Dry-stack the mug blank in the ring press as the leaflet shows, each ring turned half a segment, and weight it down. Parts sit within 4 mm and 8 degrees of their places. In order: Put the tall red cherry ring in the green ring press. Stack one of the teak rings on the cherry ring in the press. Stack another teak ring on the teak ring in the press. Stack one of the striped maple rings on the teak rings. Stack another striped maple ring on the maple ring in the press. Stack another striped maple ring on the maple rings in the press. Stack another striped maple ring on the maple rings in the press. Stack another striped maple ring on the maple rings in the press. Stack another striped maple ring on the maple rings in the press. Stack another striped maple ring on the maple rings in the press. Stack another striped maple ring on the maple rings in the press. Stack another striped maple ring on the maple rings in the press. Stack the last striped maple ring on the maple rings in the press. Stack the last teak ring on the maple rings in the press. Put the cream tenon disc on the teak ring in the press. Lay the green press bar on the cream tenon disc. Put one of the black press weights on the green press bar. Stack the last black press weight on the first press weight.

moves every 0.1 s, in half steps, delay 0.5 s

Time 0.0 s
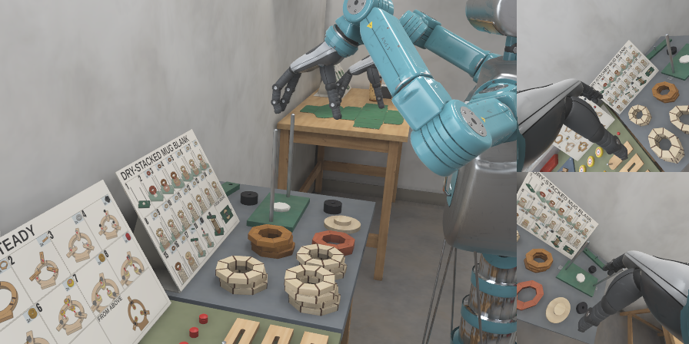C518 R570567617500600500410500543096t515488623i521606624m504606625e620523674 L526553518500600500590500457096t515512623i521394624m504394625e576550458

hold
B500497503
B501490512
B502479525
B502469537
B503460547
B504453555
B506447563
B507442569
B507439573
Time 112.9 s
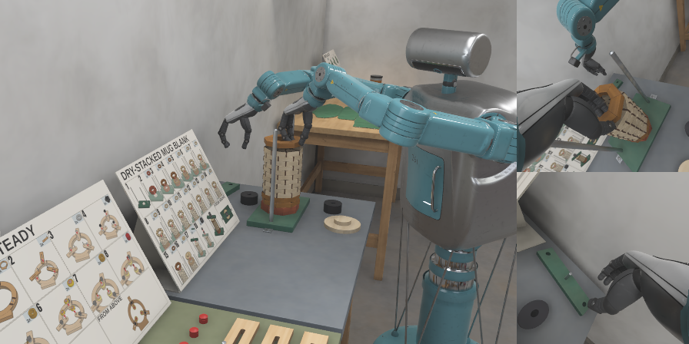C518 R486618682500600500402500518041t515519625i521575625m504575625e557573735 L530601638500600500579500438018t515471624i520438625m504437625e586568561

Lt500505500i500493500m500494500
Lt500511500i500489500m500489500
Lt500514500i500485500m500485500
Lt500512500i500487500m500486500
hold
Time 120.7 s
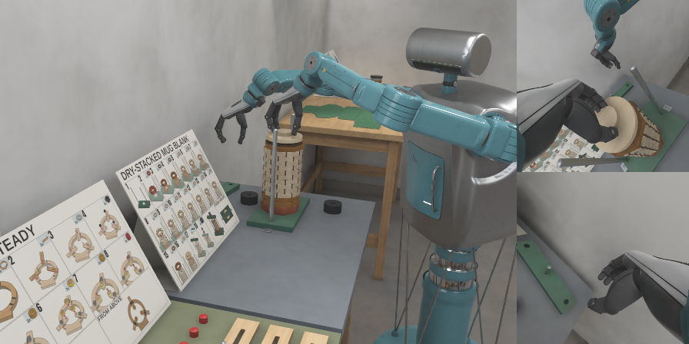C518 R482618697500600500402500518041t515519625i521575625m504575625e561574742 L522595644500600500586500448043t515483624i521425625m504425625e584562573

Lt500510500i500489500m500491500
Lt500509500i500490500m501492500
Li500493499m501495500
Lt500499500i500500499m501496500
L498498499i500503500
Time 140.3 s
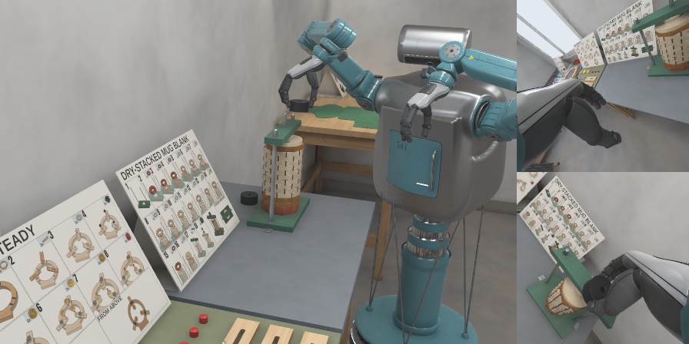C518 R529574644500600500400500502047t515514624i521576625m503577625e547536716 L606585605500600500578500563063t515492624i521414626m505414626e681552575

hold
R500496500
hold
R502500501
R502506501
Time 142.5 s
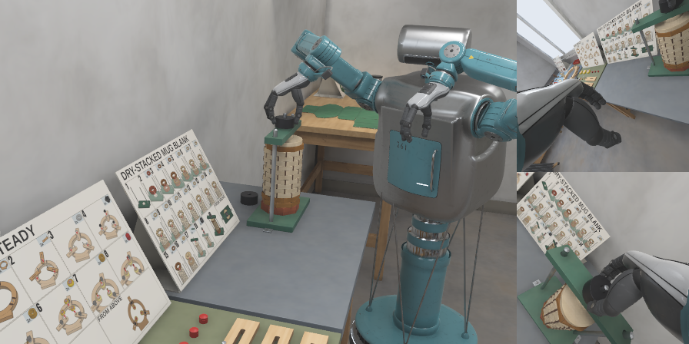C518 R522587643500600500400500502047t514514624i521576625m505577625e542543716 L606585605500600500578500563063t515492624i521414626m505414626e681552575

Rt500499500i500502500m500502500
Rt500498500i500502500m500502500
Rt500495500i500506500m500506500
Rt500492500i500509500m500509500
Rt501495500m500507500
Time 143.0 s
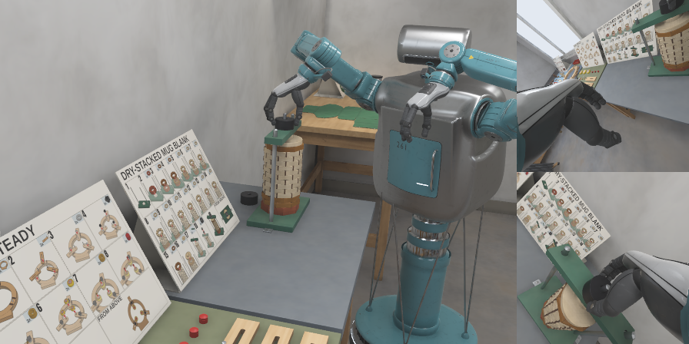C518 R522588643500600500400500502051t514512624i521577625m504578625e542543716 L606585605500600500578500563063t515492624i521414626m505414626e681552575

Rt501498500
hold
R500488500t500501500
R502464501
R490450513500494500500
R469454536500486500500
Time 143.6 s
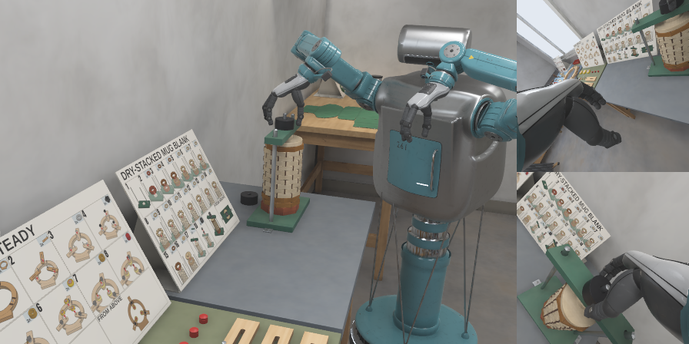C518 R522588643500600500400500502067t514505624i521586625m504587625e542543716 L606585605500600500578500563063t515492624i521414626m505414626e681552575

R449482556500478500500
R441520570500472500500
R443552571500468500500e464540602
R452570569500464500500e470548603
R464580561500462500500
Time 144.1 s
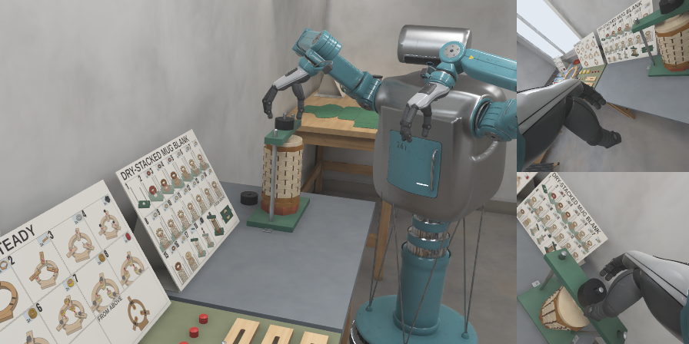C518 R521582643500600500400500500067t515506624i521587625m504588625e543541717 L606585605500600500578500563063t515492624i521414626m505414626e681552575

R473584556501462498500
R480586550500462500500
R486588546500462500500
R491592540500462500500
R492596534500462500500
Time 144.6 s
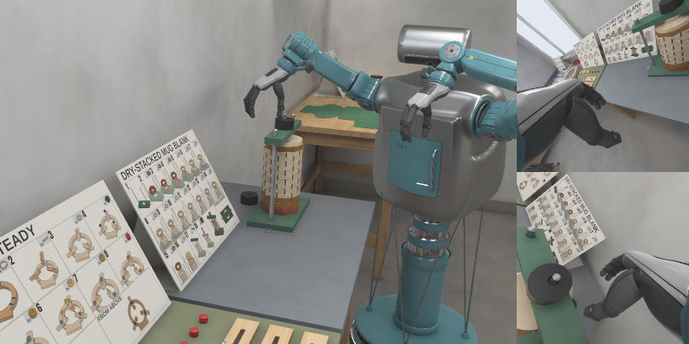C518 R507588660499600500403499474067t515506624i521588625m504588625e535549740 L606585605500600500578500563063t515492624i521414626m505414626e681552575

R489600519500462500500e503542538
R488604503499464497500
R487600479499466497500
R489592456500470500500
R491574446499476502500
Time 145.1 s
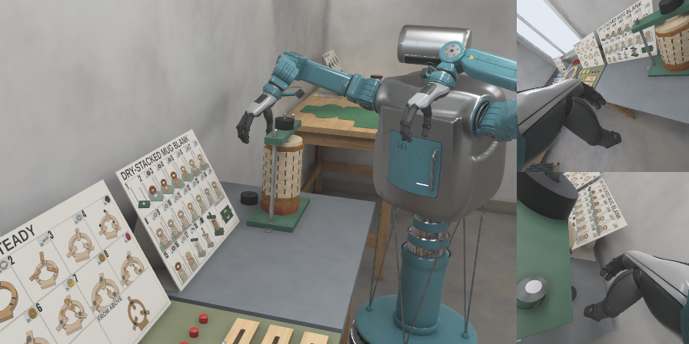C518 R503609673500600500416500445067t515506624i521588625m504588625e533565761 L606585605500600500578500563063t515492624i521414626m505414626e681552575

R494556454500484500500
R497538468500492500500
R498522484499496502500
R499510493
R499504497498500499500
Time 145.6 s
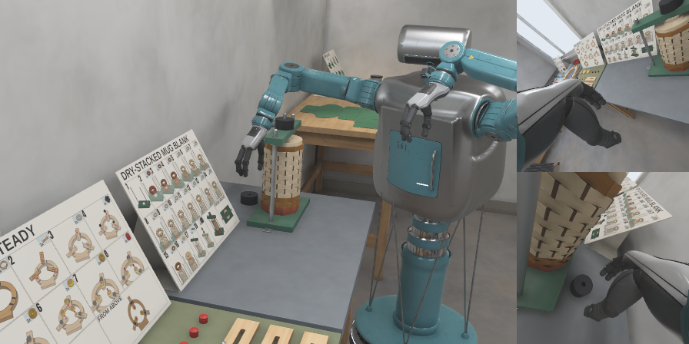C518 R500636673500600500439500421067t515506624i521588625m504588625e531575760 L606585605500600500578500563063t515492624i521414626m505414626e681552575

R500500500
hold
hold
R500520500t500503500i500497500m500497500
R499540502t500505500i500495500m500495500
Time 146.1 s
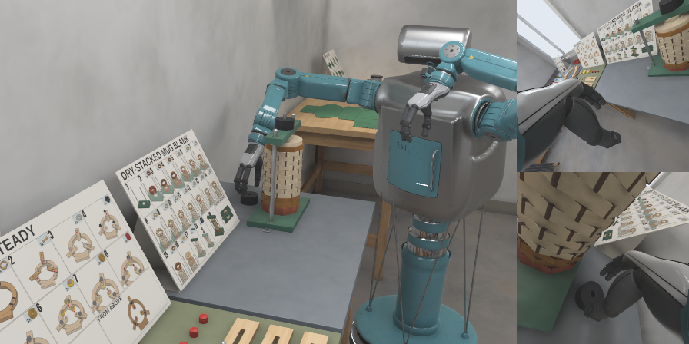C518 R498647664499600500448500414067t515506624i521588625m504588625e528578752 L606585605500600500578500563063t515492624i521414626m505414626e681552575

R499540502t500505500i500495500m500495500e498510490
R500528500t500505500i500495500m500495500
Rt500504500i500495500m500495500
R500504500t500499500i500495500m500495500
Ri500495500m500495500
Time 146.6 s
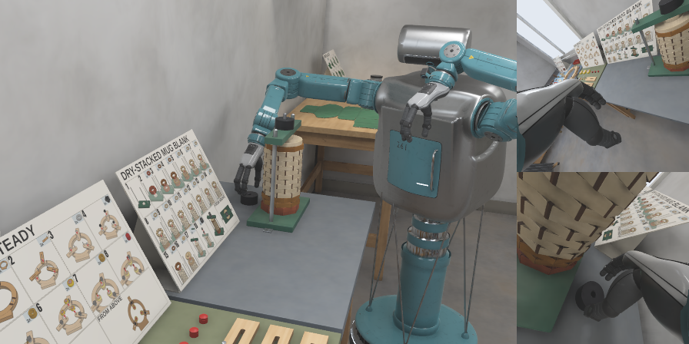C518 R499649664500600500448500414066t515506624i521587625m504588625e528579752 L606585605500600500578500563063t515492624i521414626m505414626e681552575

R500500500i500495500m500495500
Ri500499500m500495500
Rt500505500i500497500m500499500
Rt501517498i499490498m500496498
Rt502527495i499484496m500492497
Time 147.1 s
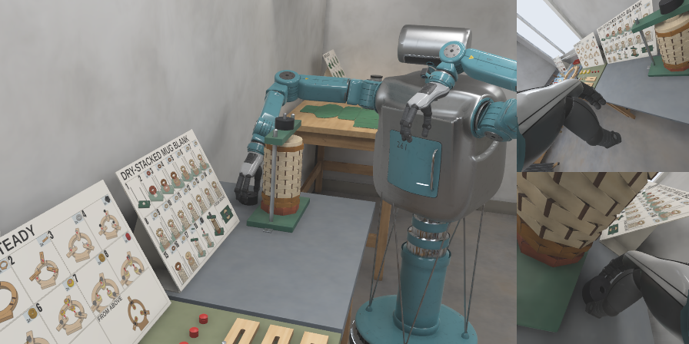C518 R498655664500600500448500415053t515511624i521579625m504579625e528581751 L606585605500600500578500563063t515492624i521414626m505414626e681552575

Rt502529494i499482495m500490497
Rt502530494i499480495m500488497
hold
R499492502
R498480504
R498458510
R497434523
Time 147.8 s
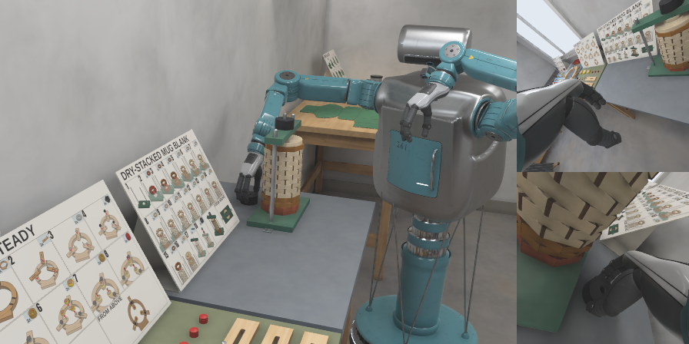C518 R499655664500600500448500414047t515513624i521575625m504575625e528581751 L606585605500600500578500563063t515492624i521414626m505414626e681552575

R495416535500502500500
R498404540500504500500
R499398532500510500500
R504394515500518500500e511464520
R509392495500524500500e508456497
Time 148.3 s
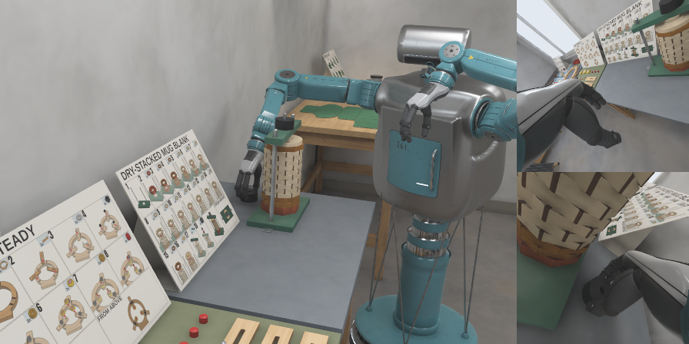C518 R498652665500600500448500414046t515513624i521574625m504575625e528580753 L606585605500600500578500563063t515492624i521414626m505414626e681552575

R513392480502526501500e503448477
R516394468502530501500
R519400462501532498500
R521402457500532500500
R525404454500534500500t501531493
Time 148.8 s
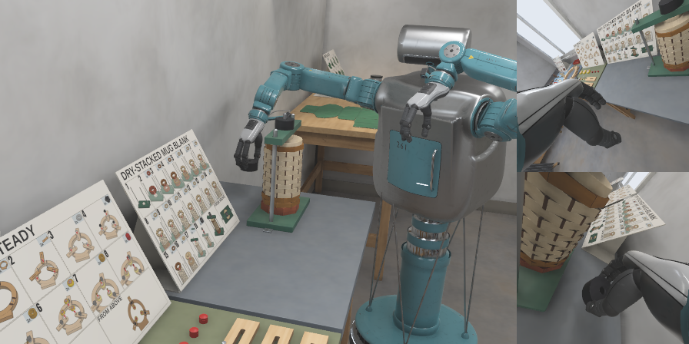C518 R498630673500600499443499418046t515513624i521574625m504574625e532572763 L606585605500600500578500563063t515492624i521414626m505414626e681552575

R528404451500534500500
R533408451500532500500e522434425
R540412450500532500500
R544416449502530501500
R551424448502526501500
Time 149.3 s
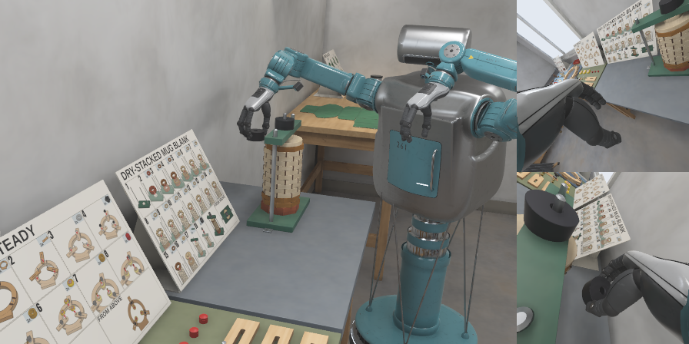C518 R502601666500600500422500437046t515513624i521574625m504574625e533559753 L606585605500600500578500563063t515492624i521414626m505414626e681552575

R555438445499522502500
R549470454499516502500
R533506471500510500500
R515526487
R503520497500502500500
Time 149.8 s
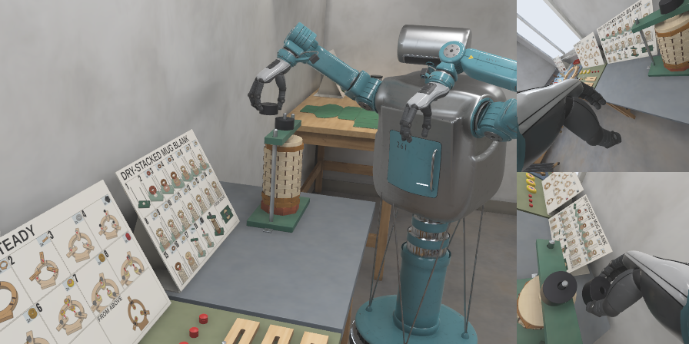C518 R511578652501600500407501463046t515513624i521574625m504575625e539543734 L606585605500600500578500563063t515492624i521414626m505414626e681552575

R502508501
hold
hold
hold
R500496500
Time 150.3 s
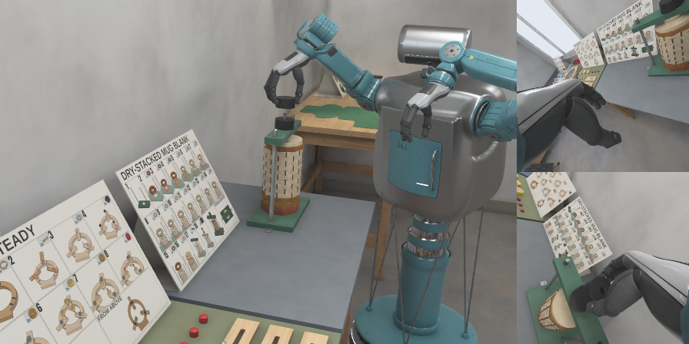C518 R521573642500600500403500476046t515513624i521574625m504575625e544538721 L606585605500600500578500563063t515492624i521414626m505414626e681552575

hold
R501504498
R499510497500498500500
R498514499t500530493
R500512500
R502512501
R502512501
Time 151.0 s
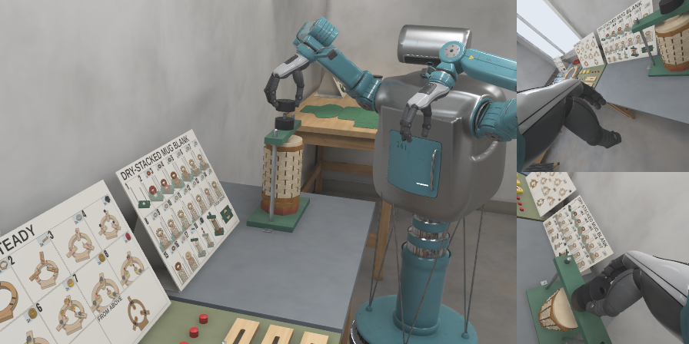C518 R521575642500600500403500476046t515513624i521574625m504575625e544538721 L606585605500600500578500563063t515492624i521414626m505414626e681552575

R500508500
hold
hold
hold
R502502501t501516498i500491499m501494499
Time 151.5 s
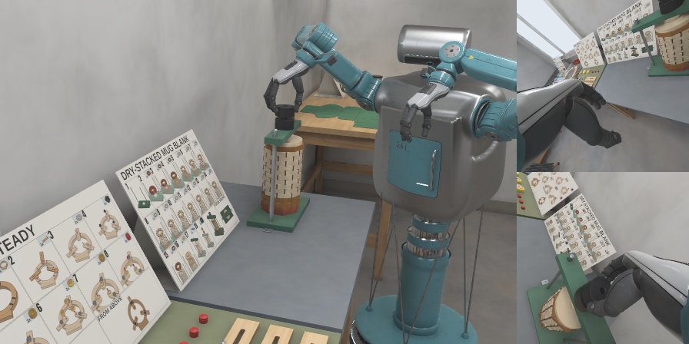C518 R521579642500600500403500475046t514513624i521574625m504575625e543540721 L606585605500600500578500563063t515492624i521414626m505414626e681552575

R502504501t500499500i500499500m500499500
R500504500i500501500m500501500
Rt500499500i500501500m500501500
Rt500499500i500502500m500502500
Rt500498500i500503500m500503500
Rt501494500i499509500m500509500
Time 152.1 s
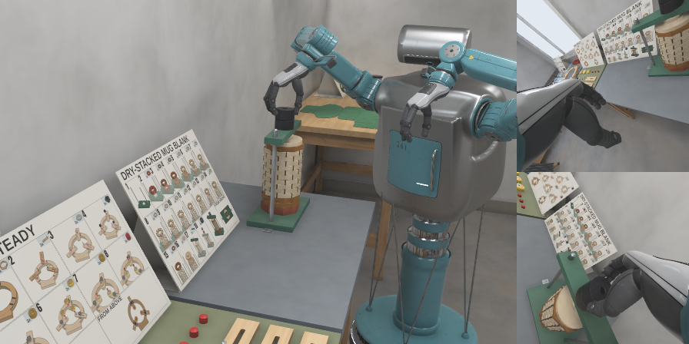C518 R521580642500600500403500475047t514513624i521574625m504575625e542540722 L606585605500600500578500563063t515492624i521414626m505414626e681552575

Rt501496500
Rt501499500i500506500
hold
hold
R500482500t501496500i500506500m500506500e509488500
R501462503t501493500i500509500m500509500
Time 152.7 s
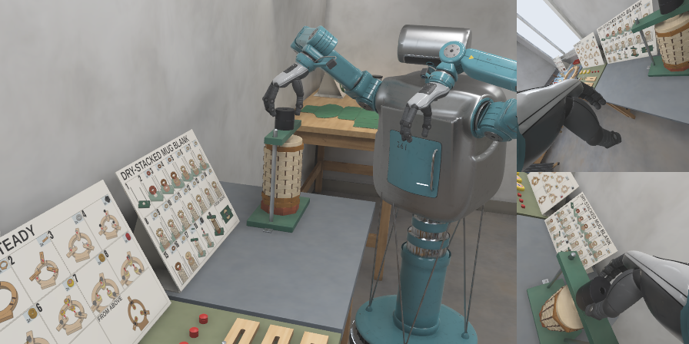C518 R521581642500600500403500475057t514508624i521580625m504580626e542541722 L606585605500600500578500563063t515492624i521414626m505414626e681552575

R505442518t500493500
R510438537t500496500
R519452565
R525476587
R526494599
R527502602
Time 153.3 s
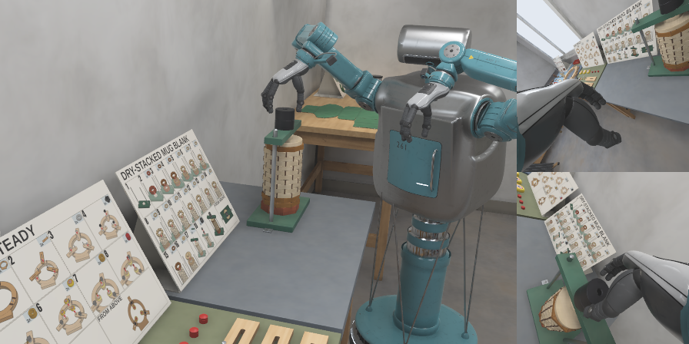C518 R521577642500600500403500475072t515503624i521591626m504591626e544539722 L606585605500600500578500563063t515492624i521414626m505414626e681552575

R527506597e500510590
R525506587e504512580
R521504571
R516502553
R508500532
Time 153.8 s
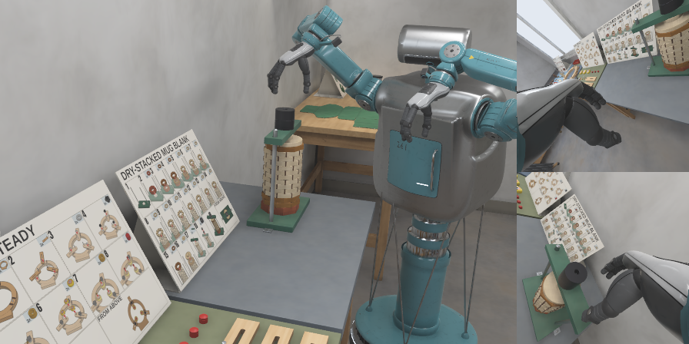C518 R526568657500600500403500475080t515499624i521594625m504594626e544536738 L606585605500600500578500563063t515492624i521414626m505414626e681552575

R504500515
R502500505
hold
hold
R500500500
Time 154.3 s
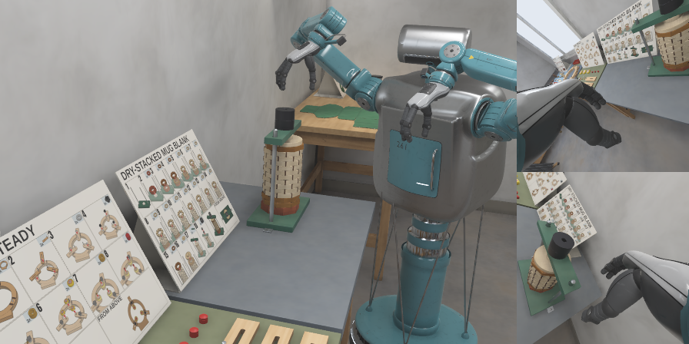C518 R532569681500600499403500475080t515499624i521594625m504594626e544539757 L606585605500600500578500563063t515492624i521414626m505414626e681552575

hold
hold
hold
hold
hold
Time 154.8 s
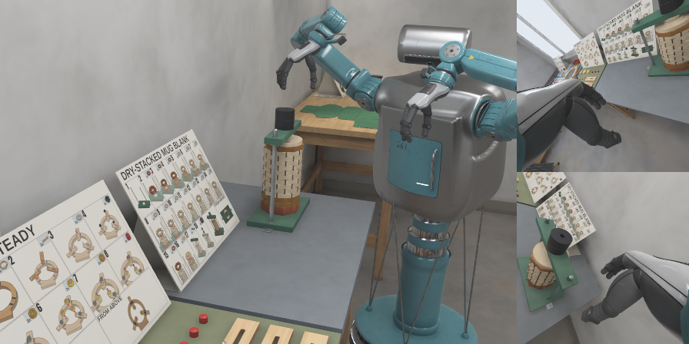C518 R533569683500600500403500475080t515499624i521594625m504594626e544540759 L606585605500600500578500563063t515492624i521414626m505414626e681552575

hold
hold
hold
hold
hold
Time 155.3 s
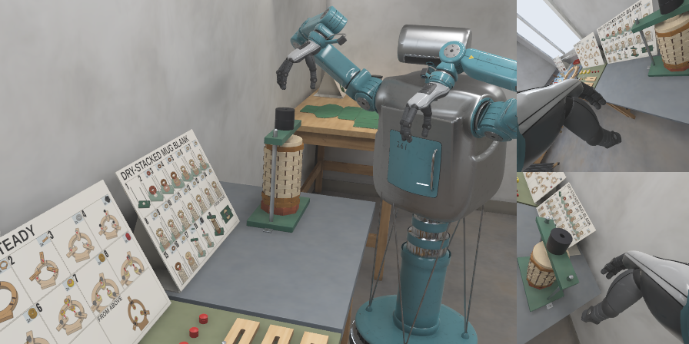C518 R533569683500600500403500475080t515499624i521594625m504594626e544540759 L606585605500600500578500563063t515492624i521414626m505414626e681552575

done
